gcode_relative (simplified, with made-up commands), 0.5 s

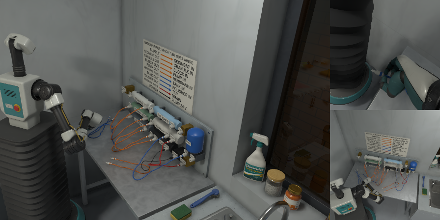R 230 -198 844, -24 9 -97, 35 94 0, 0, tips 18 36 106, 19 53 108, 7 45 63, -10 42 57, -22 41 51. Base. Camera -1247 -1310 1970, 85 29 -44, 34 -94 5

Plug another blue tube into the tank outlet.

G91 G1 X18.9 Y2.5 Z57.8 A-2.3 B-7.0 C5.6 S0.0
M100 (ring) -0.1 1.1 -1.2
